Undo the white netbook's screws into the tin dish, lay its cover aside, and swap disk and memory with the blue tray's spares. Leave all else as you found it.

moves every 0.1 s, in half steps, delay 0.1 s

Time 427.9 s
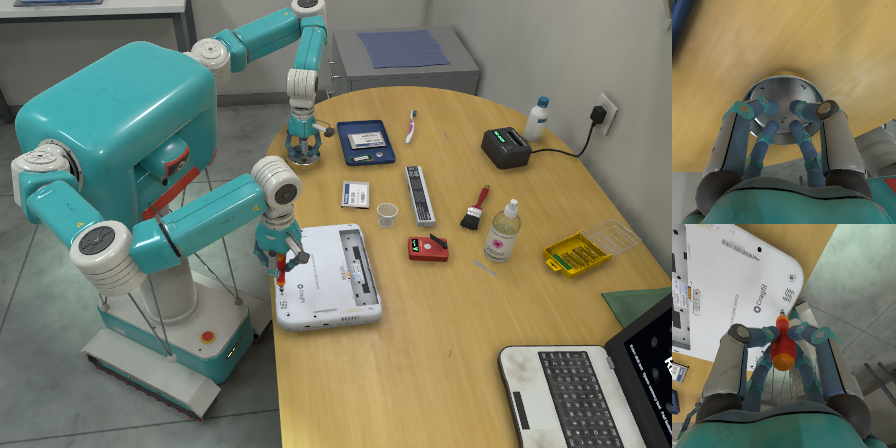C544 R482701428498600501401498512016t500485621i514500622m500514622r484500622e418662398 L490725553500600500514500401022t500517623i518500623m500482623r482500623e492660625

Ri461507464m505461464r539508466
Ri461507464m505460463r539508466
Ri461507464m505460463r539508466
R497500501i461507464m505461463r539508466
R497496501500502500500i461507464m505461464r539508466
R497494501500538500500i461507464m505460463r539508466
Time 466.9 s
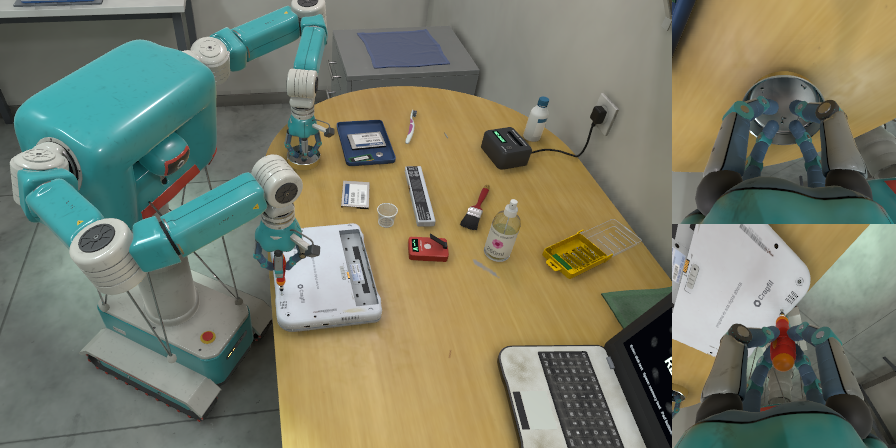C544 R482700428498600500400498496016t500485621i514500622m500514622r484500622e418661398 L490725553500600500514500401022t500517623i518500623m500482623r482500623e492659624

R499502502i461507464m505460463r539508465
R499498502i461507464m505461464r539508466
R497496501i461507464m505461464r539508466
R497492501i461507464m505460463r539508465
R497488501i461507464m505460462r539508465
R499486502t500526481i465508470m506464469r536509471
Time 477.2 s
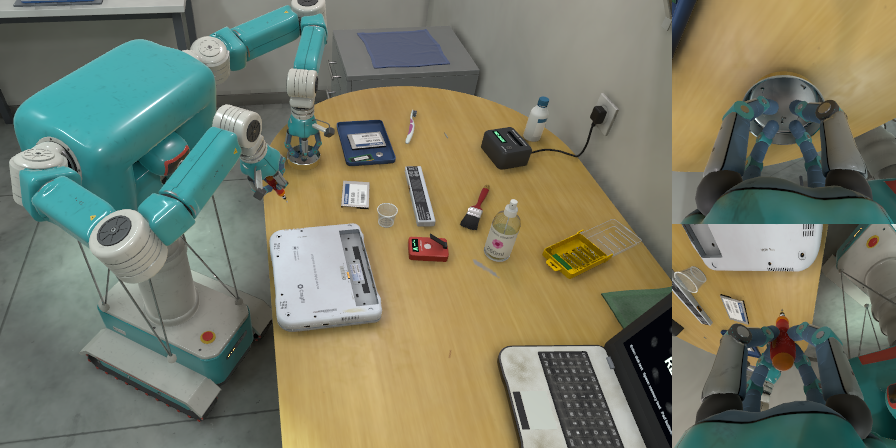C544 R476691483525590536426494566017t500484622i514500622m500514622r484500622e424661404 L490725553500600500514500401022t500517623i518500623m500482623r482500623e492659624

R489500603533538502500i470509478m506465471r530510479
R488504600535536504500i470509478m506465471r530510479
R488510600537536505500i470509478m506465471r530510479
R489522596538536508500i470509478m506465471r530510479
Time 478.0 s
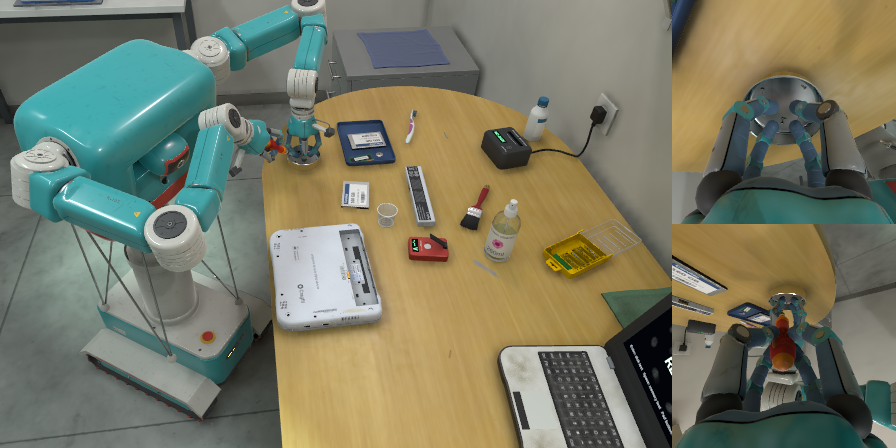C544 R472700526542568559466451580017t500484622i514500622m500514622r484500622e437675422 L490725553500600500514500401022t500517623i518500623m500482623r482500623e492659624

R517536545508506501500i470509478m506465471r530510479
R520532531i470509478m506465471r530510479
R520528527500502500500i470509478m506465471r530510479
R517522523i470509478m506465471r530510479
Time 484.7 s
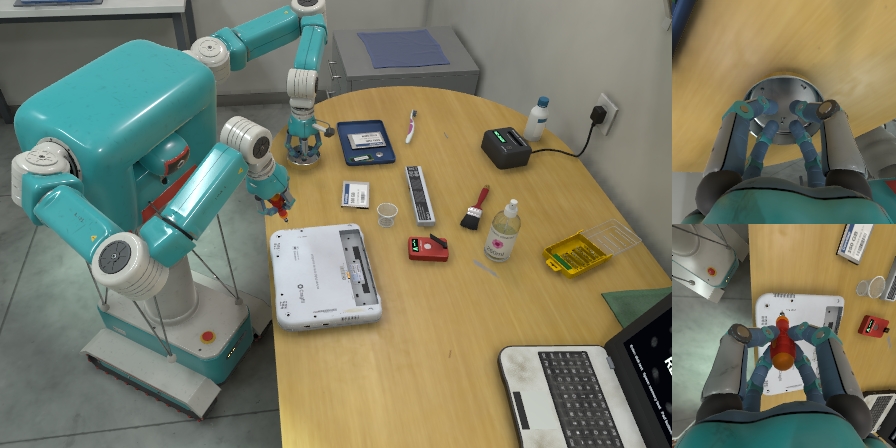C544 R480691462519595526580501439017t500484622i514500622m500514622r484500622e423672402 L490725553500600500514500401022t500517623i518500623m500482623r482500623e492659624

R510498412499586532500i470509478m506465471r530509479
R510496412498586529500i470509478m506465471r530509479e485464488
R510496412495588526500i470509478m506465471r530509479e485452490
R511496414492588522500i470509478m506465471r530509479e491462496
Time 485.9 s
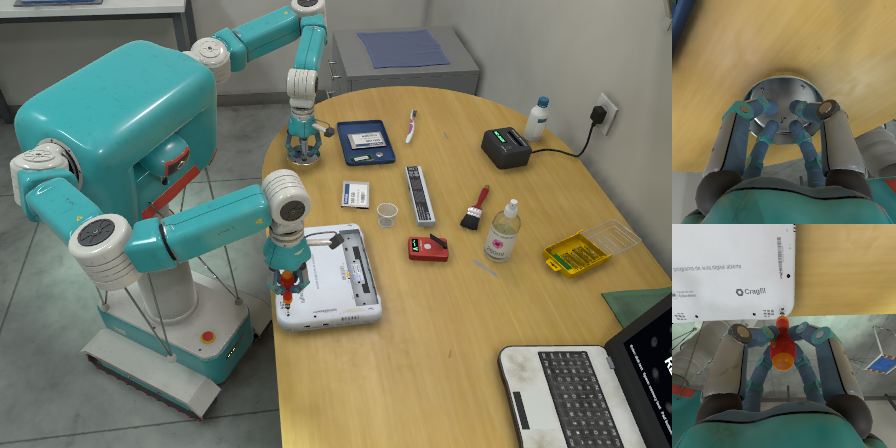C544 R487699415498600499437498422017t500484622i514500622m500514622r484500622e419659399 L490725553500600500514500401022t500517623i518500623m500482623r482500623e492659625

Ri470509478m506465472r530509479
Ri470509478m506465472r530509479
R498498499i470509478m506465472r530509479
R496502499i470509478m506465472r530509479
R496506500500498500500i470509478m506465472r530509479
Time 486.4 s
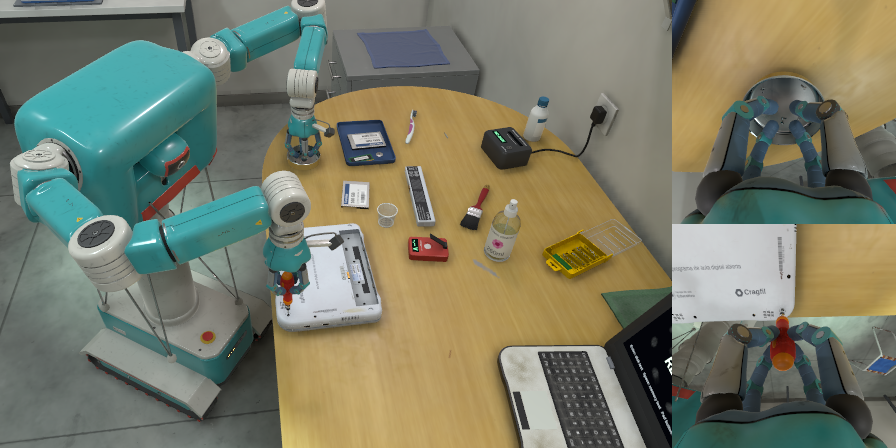C544 R486699415498600498437498422017t500484622i514500622m500514622r484500622e418660398 L490725553500600500514500401022t500517623i518500623m500482623r482500623e492659625

R497506501i470509478m506465472r530509479
R498504499i470509478m506465472r530509479
R498506499i469509477m506465471r531509478
R497508501500482500500t500526482i466508473m505462466r534509474
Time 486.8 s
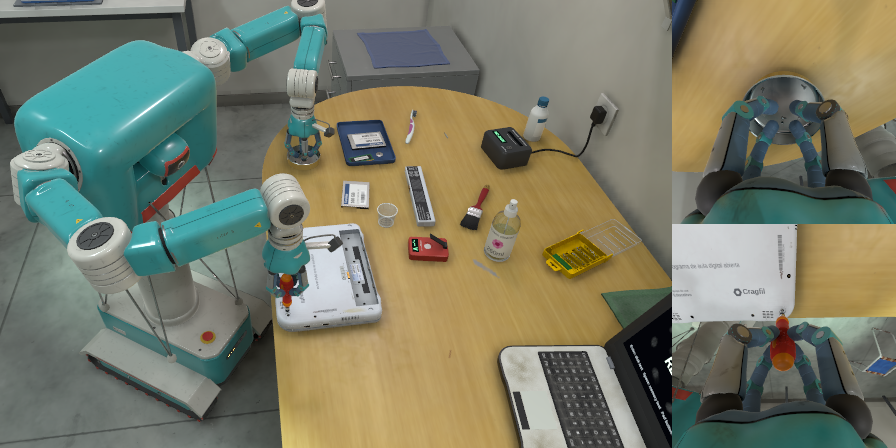C544 R486701415498600498438498422017t500484622i514500622m500514622r484500622e418660398 L490725553500600500514500401022t500517623i518500623m500482623r482500623e492659624

R499508502500438500500t500528480i463507469m505460462r537508470
R499508502500400500500t500530476i461507464m504458458r540507465
R499508502500384500500i461507464m505460461r540507465
R499508502500380500500i461507464m505461465r540507465e497504497
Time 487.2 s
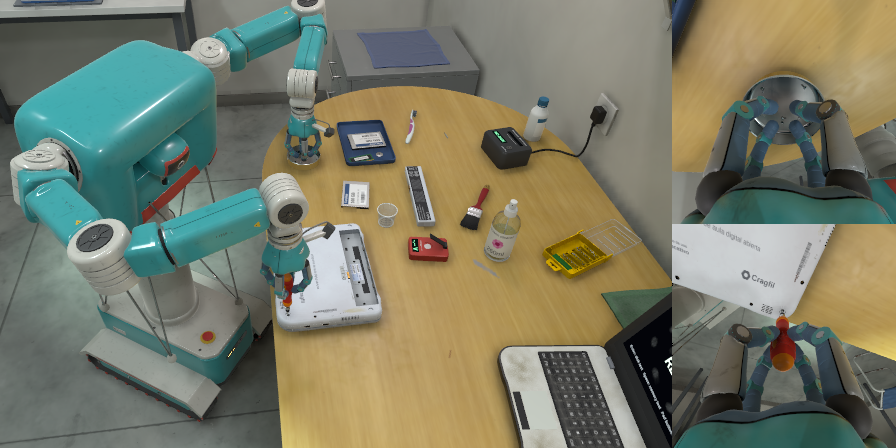C544 R486701415500600498484498401016t500484621i514500622m500514622r484500622e418661398 L490725553500600500514500401022t500517623i518500623m500482623r482500623e492659624

R499506502500380500500i461507464m505462466r539507465e497502497
R497506503500380500500i461507464m505461465r540507465
R497506503500380500500i461507464m505460464r540507465
R497506501500380500500i461507464m505460464r539507465e495506496
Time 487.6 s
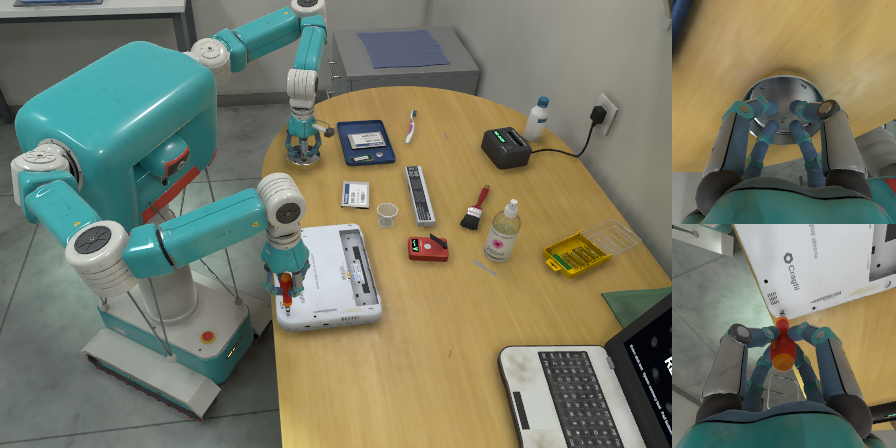C544 R486701416502600498566497425016t500485621i514500622m500515622r484500622e417661397 L490725553500600500514500401022t500517623i518500623m500482623r482500623e492659624

R496506500500380500500i461507464m505461464r539507465
R495506502500380500500i461507464m505461464r539507465
R495506502500380500500i461507464m505461464r539507465
R497506501500380500500i461507464m505461464r539507465e499506497
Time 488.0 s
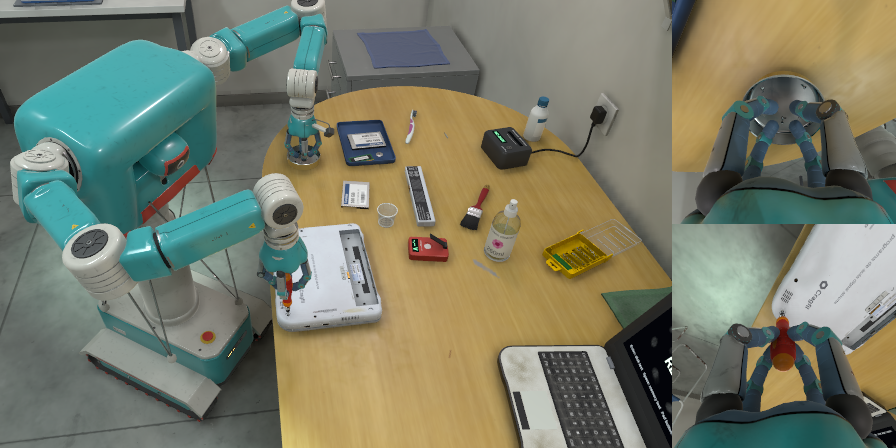C544 R486701416503600500600497501016t500485621i514500622m500515622r484500622e416662396 L490725553500600500514500401022t500517623i518500623m500482623r482500623e492659624

R496506500499380502500i461507464m505461464r539507465
R496506499499380502500i461507464m505461464r539508465
R496506499500380500500i461507464m505461464r539508465e500504500
R496506499500380500500t500530477i461507464m505461464r539508465
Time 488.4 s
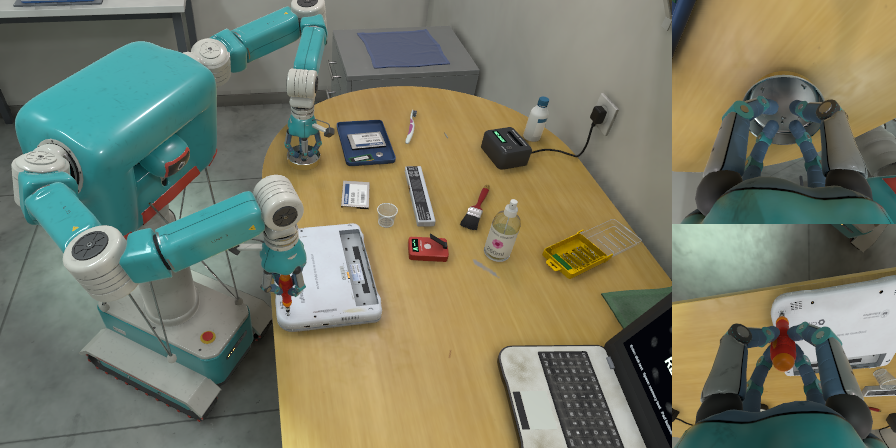C544 R486701416502600502563498577016t500485621i514500622m500515622r484500622e416663396 L490725553500600500514500401022t500517623i518500623m500482623r482500623e492659625

R497506501500380500500i461507464m505461464r539508465
R498506499500380500500i461507464m505461464r539508465
R499506497500380500500i461507464m505460464r539508465
R498506499500380500500i461507464m505461464r539508465e503500503
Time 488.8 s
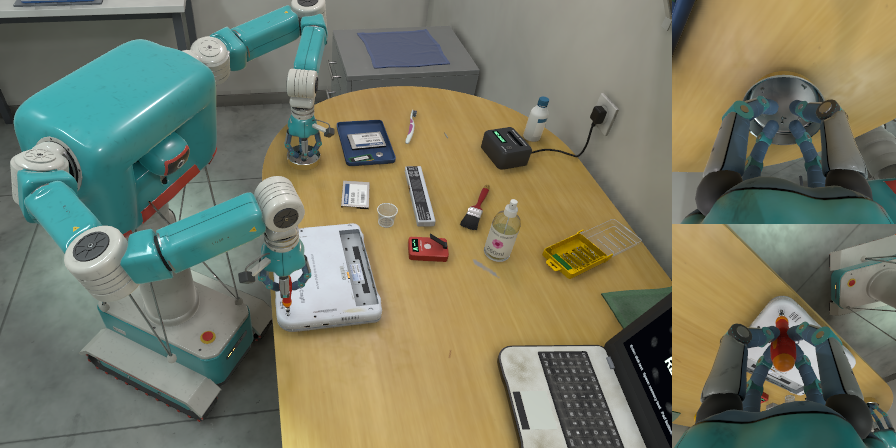C544 R485701416500600502481498598016t500485621i514500622m500515622r484500622e416664396 L490725553500600500514500401022t500517623i518500623m500482623r482500623e492659624

R498506499500380500500i461507464m505461464r539508465
R500506500500380500500i461507464m505460463r539508465
R500506500500378500500i461507464m505460464r539508465
R500506500500396500500i461507464m505461464r539508465
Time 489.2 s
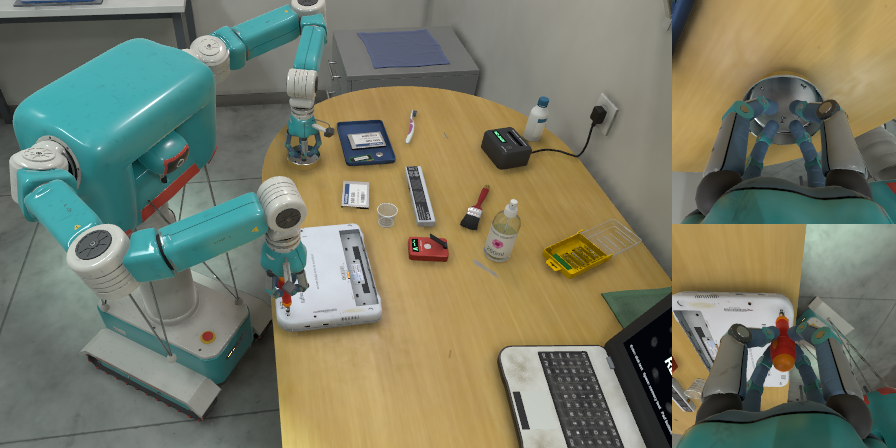C544 R485701415499600501413498549016t500485621i514500622m500515622r484500622e417663397 L490725553500600500514500401022t500517623i518500623m500482623r482500623e492658624

R498506499500442500500i461507464m505461464r539508465
Ri461507464m505461464r539508465
Ri461507464m505460464r539508465
Ri461507464m505460464r539508466
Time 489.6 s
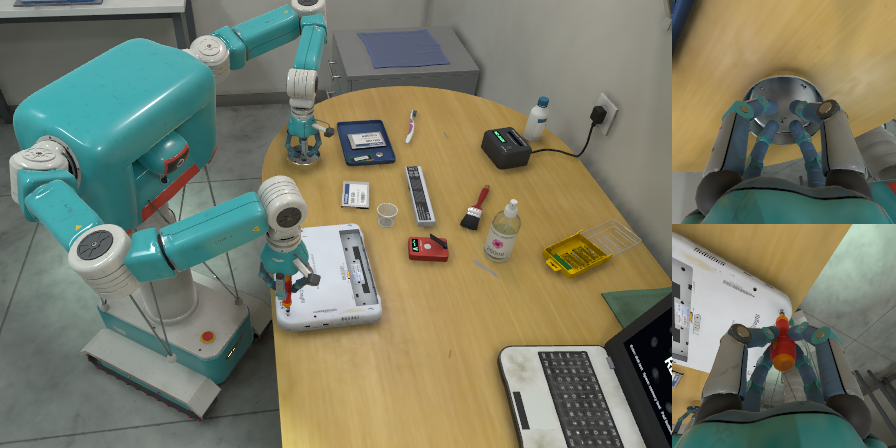C544 R485701415499600501401498515016t500485621i514500622m500515622r484500622e418664397 L490725553500600500514500401022t500517623i518500623m500482623r482500623e492658624

R499504502i461507464m505461464r539508465
R499498502t500529477i461507464m505461464r539508465
R497496501499516502500i461507464m505460464r539508466
R497494501499562502500i461507464m505460463r539508466e498494499
R497494503500600500500i461507464m505460463r539508466
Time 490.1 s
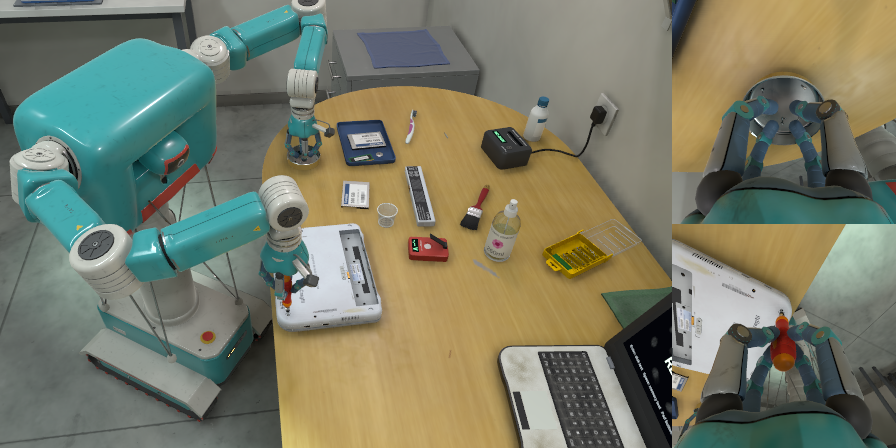C544 R485701415498600500403498525016t500485621i514500622m500515622r484500622e418664398 L490725553500600500514500401022t500517623i518500623m500482623r482500623e492658624

R497494503500614500500t500528479i462508466m505461465r538508467
R497494503502618501500i462508466m505461465r538508467
R497496503502618501500t500529477i461507463m505460462r539508465e495496496
R499498502500618500500i461507464m505460462r539508466
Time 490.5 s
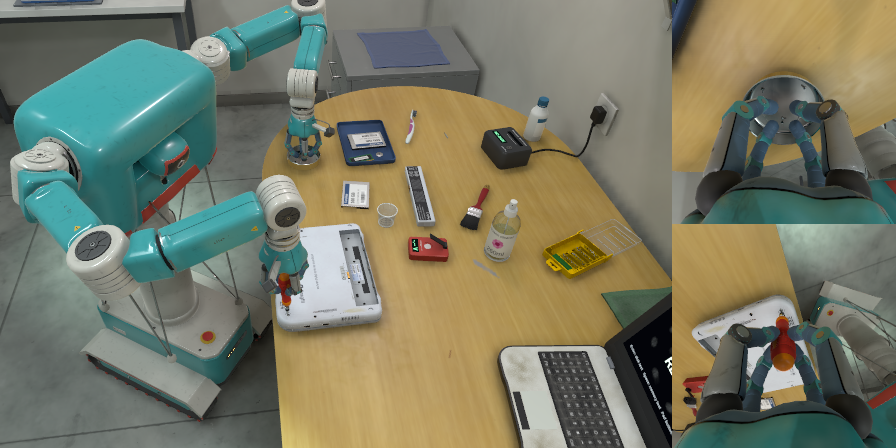C544 R485700416499600503455497589016t500484621i514500622m500514622r484500622e417663397 L490725553500600500514500401022t500517623i518500623m500482623r482500623e492659624

R499496502499618502500t500529478i461507464m505460463r539508466
R499498502499618502500i461507464m505460464r539508466
R499498502500616500500i461507464m505460463r539508465e495494496
R501496503500618500500i461507464m505460463r539508466
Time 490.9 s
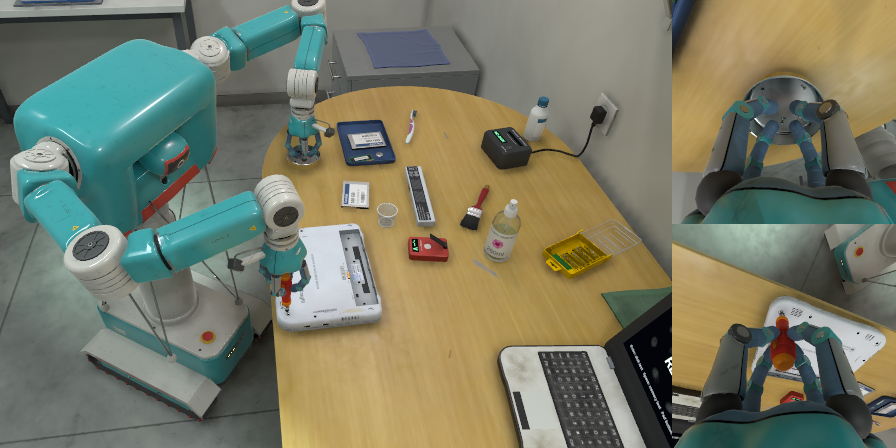C544 R485700416501600502539498592016t500484621i514500622m500514622r484500622e416663396 L490725553500600500514500401022t500517623i518500623m500482623r482500623e492659624

R501494503500618500500i461507464m505460463r539508466
R501496503500618500500i461507464m505460463r539508465
R499498502502618501500i461507464m505460463r539508465
R500498500502618501500i461507464m505460463r539508465e499492502
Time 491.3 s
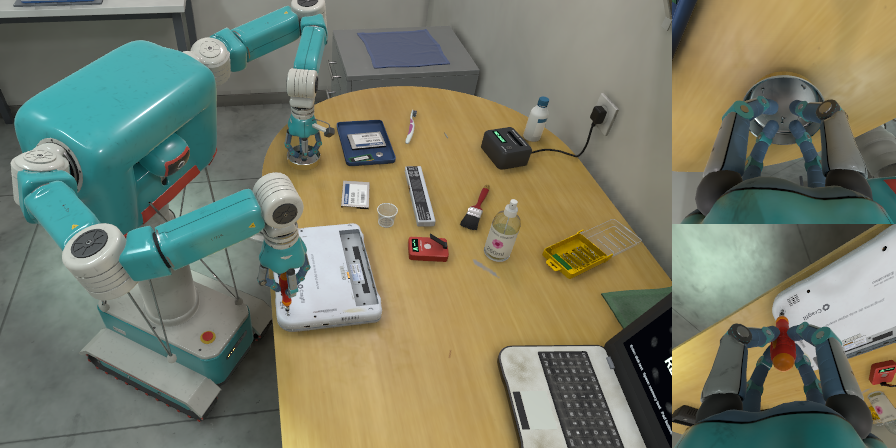C544 R486700416503600500596498529016t500484621i514500622m500514622r484500622e416662396 L490725553500600500514500401022t500517623i518500623m500482623r482500623e492659625

R500498500499618502500i461508464m505460463r539508465
R500496500499618502500i461508464m505460463r539508466
R501500498499618502500i461508464m505460463r539508466
R501496498500618500500i461508464m505460463r539508465
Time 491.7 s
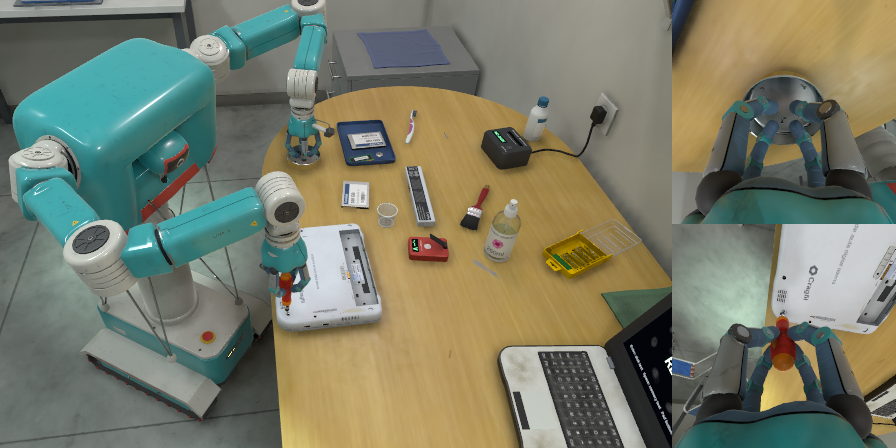C544 R486700416501600498584498446016t500484621i514500622m500514622r484500622e417661397 L490725553500600500514500401022t500517623i518500623m500482623r482500623e493658624

R498496499500618500500i461508464m505460463r539508465e502494501
R498496499500618500500i461508464m505460463r539508466
R499496497500618500500i461508464m505460463r539508465
R499494497500618500500i461508464m505460463r539508466
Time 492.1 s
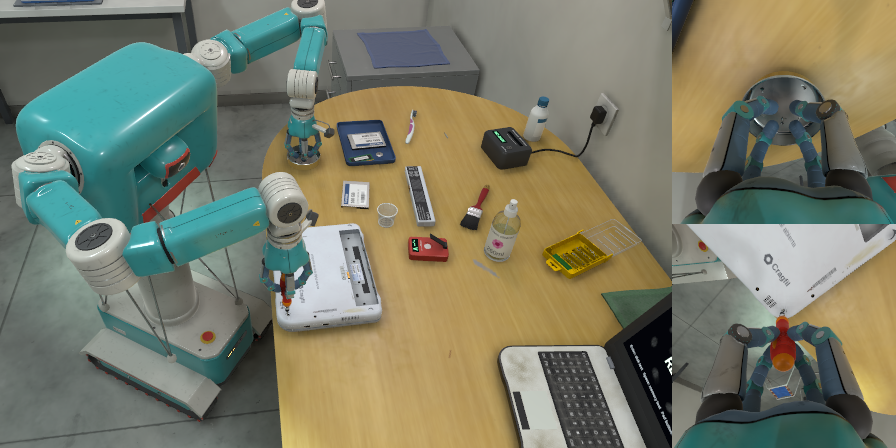C544 R486700415500600498513498401016t500484621i514500622m500514622r484500622e417660398 L490725553500600500514500401022t500517623i518500623m500482623r482500623e492660625

R496498499500618500500i461508464m505460463r539508466
R498498499500600500500i461508464m505460463r539508466e499494502
R498498499500556500500i461508464m505460463r539508466
R497496501500518500500t500528479i462508466m505461465r538509467
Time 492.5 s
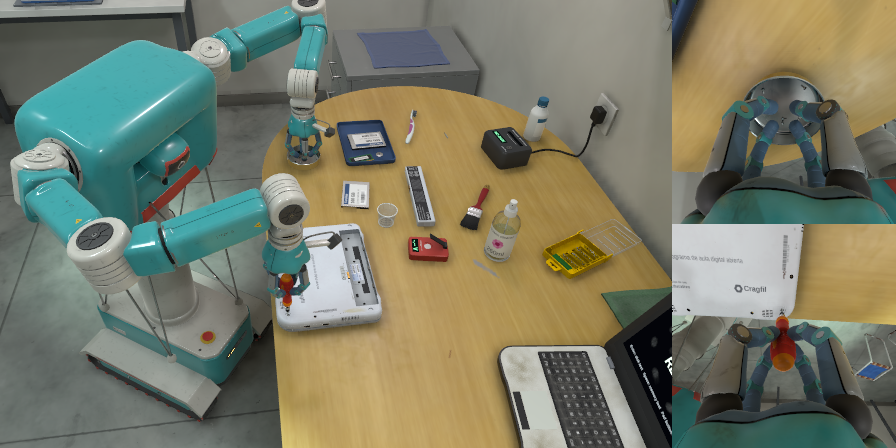C544 R486700415499600498440498420016t500484621i514500622m500514622r484500622e418660398 L490724553500600500514500401022t500517623i518500623m500482623r482500623e492659625

Rt500524484i467509474m506466474r533510476
R500496500t500523486i470509478m507468477r530510480
Ri470509478m506466473r530510480
Ri470509477m506464470r530510479
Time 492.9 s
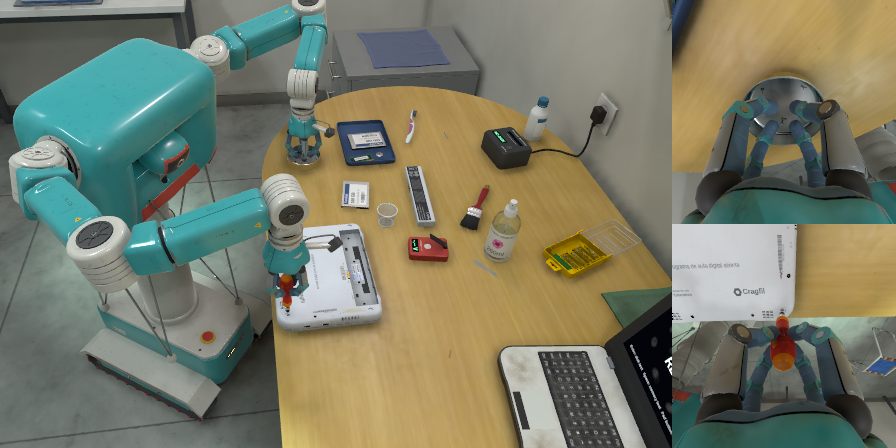C544 R486700415498600499438498422017t500484622i514500622m500515622r484500622e418659398 L490725553500600500514500401022t500517623i518500623m500482623r482500623e493658624

R499494502i470509478m506464471r530510479
Ri470509478m506465471r530510479
Ri470509478m506465471r530509479
Ri470509478m506465471r530509479
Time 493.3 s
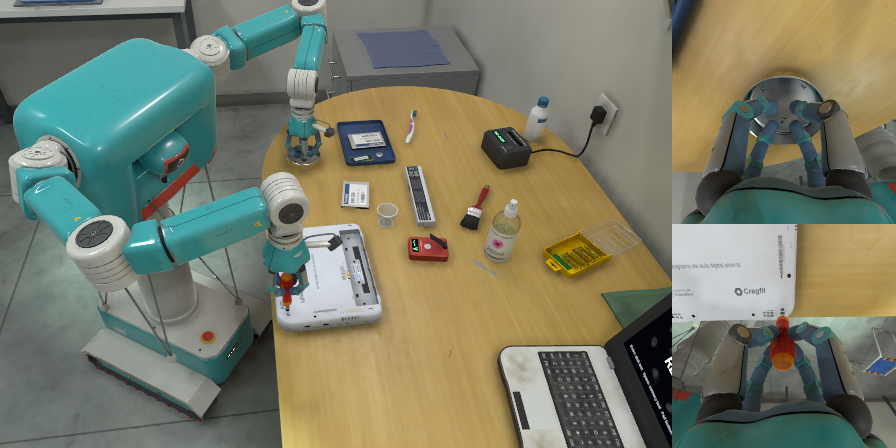C544 R486700415498600499438498422017t500484622i514500622m500514622r483500622e418659398 L490725553500600500514500401022t500517623i518500623m500482623r482500623e492658624

Ri470509478m506465471r530509479
Ri470509478m506465471r530509479
R497498501i470509478m506465471r530509479
R499500502i470509478m506465471r530509479
R499504502i470509478m506465471r530509479
R499506502500498500500i470509478m506465471r530509479
R497504501500462500500t500525484i468508476m506463469r532509477
R499504502500414500500t500527480i465508471m505461464r536508472
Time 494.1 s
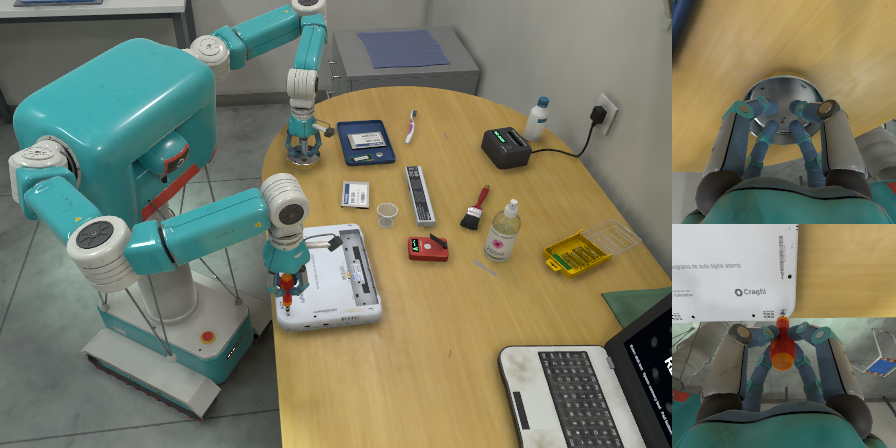C544 R486701415498600498438498421017t500484622i514500622m500514622r483500622e418660398 L490725553500600500514500401022t500517623i518500623m500482623r482500623e492658624

R499504502500388500500t500530477i462507466m504459459r538508467
R499504502500382500500t500531476i461507464m504458458r540507465
R499504502501382498500i461507464m505460463r540507465e495504496
R497504503501380498500i461507464m505461465r539507465
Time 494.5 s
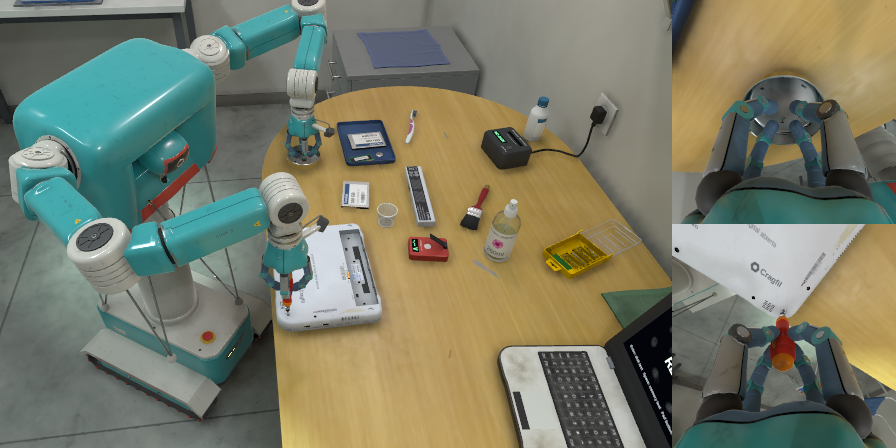C544 R486701415500600498506498400016t500484622i514500622m500514622r484500622e418661398 L490725553500600500514500401022t500517623i518500623m500482623r482500623e492658624

R497504503498380499500i461507464m505461464r539507465
R497504501498382499500i461507464m505460463r539507465
R497504501500382500500i461507464m505460462r539507465e493500495
R496504500500380500500i461507464m505460463r539507465
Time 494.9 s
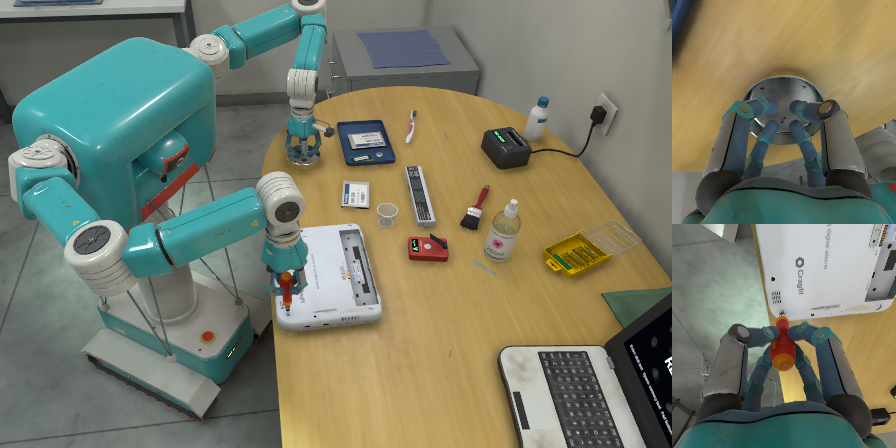C544 R486701416502600498580497440016t500484622i514500622m500514622r484500622e417661397 L490725553500600500514500401022t500517623i518500623m500482623r482500623e493658624

R496504500500380500500i461507464m505461463r539507465
R496504500500380500500i461507464m505460463r539507465
R496504499500382500500i461507464m505461463r539507465
R496504499500380500500i461507464m505461463r539507465
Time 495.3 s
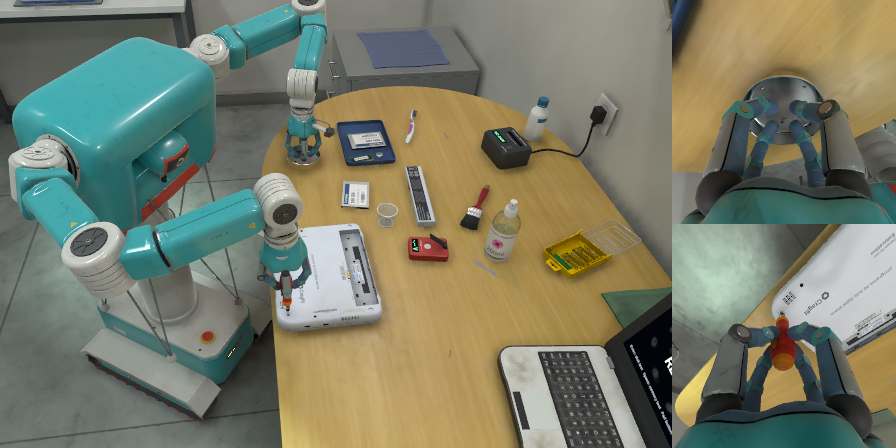C544 R486701416503600501597497523016t500484622i514500622m500514622r484500622e416662396 L490725553500600500514500401022t500517623i518500623m500482623r482500623e493658624

R496504499498380499500i461507464m505460463r539507465
R496502499498382499500i461507464m505460463r539508465e498500499
R496502499500382500500i461507464m505461463r539508465
R498504499500380500500t500530476i461507464m505461463r539508465
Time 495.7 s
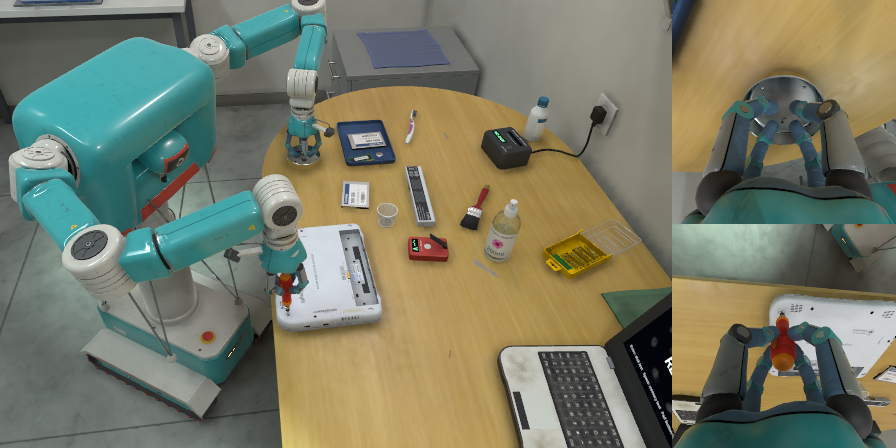C544 R485701416502600502545498589016t500484622i514500622m500514622r484500622e416662396 L490725553500600500514500401022t500517623i518500623m500482623r482500623e493658624

R498504499500380500500i461507464m505460463r539508465
R499502497500380500500i461507464m505460463r539508465
R499504497500382500500i461507464m505461464r539508465
R498504499500380500500i461507464m505461464r539508465e504500501
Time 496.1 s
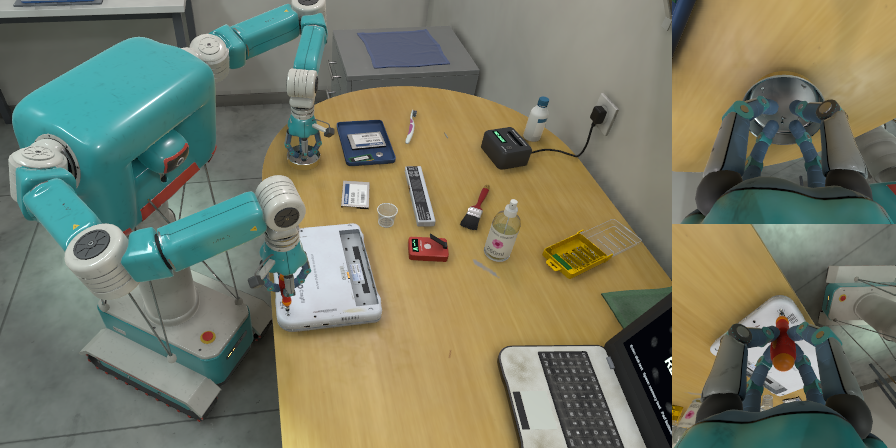C544 R485701416499600502460498592016t500484621i514500622m500514622r484500622e417663397 L490725553500600500514500401022t500517623i518500623m500482623r482500623e493658624

R500502500500380500500i461507464m505461464r539508465
R501502498500382500500t500530477i461507464m505460463r539508465
R500502500501420498500i461507464m505460463r539508465
R497502501500466500500i461507464m505461464r539508465
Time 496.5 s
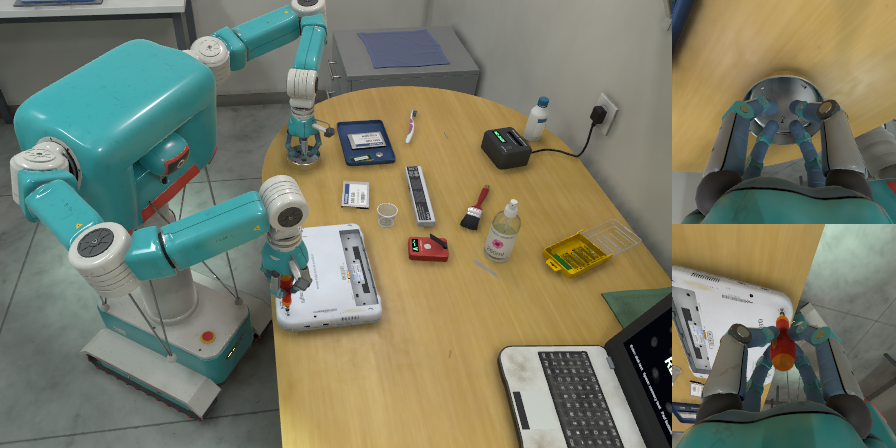C544 R486701415498600501404497529016t500485621i514500622m500514622r484500622e418663398 L490725553500600500514500401022t500517623i518500623m500482623r482500623e492659624

R498504499500492500500i461507464m505461464r539508465
Ri461507464m505461463r539508465
Ri461507464m505461463r539508465
R499502502i461507464m505461464r539508465
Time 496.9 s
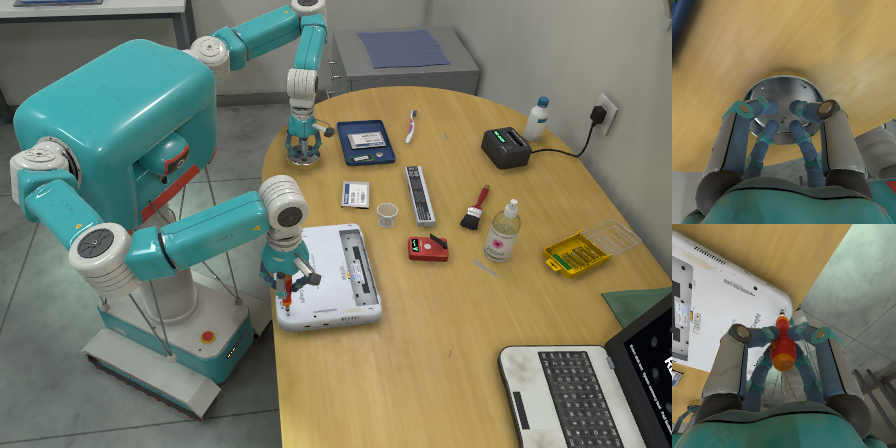C544 R486701415498600501401498515016t500485621i514500622m500515622r484500622e418663398 L490725553500600500514500401022t500517623i518500623m500482623r482500623e492659624

R499498502i461507464m505461464r539508465
R497494501500502500500i461507464m505461463r539508465
R497492501500538500500t500529478i462508466m505461465r538508467e498492499
R497492501500586500500t500524484i468509475m506466474r533510476e494492498
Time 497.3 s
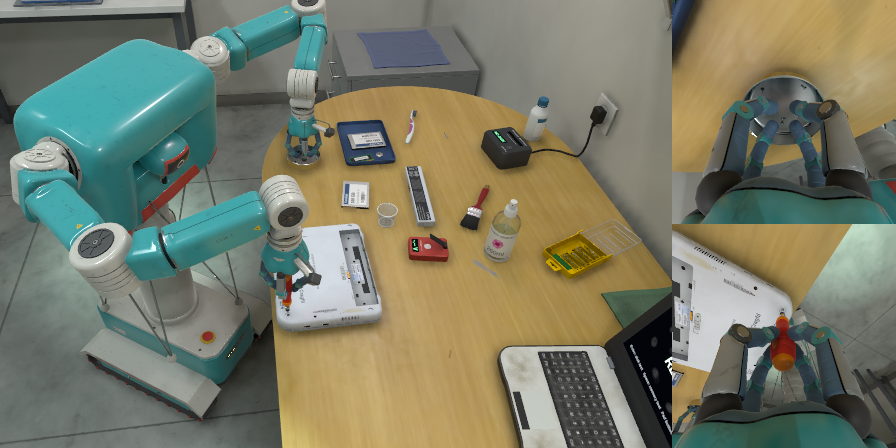C544 R486701415498600501401498515016t500485621i514500622m500515622r484500622e418663398 L490725553500600500514500401022t500517623i518500623m500482623r482500623e492659624

R497494501499610502500t500523485i470509478m507469477r530510479e496496499
R497498501499616502500t500525483i467508474m506463468r534509475
R499496504500618500500t500528480i463507469m505459461r537508470
R497494503500618500500t500530476i461507463m504458455r540507465
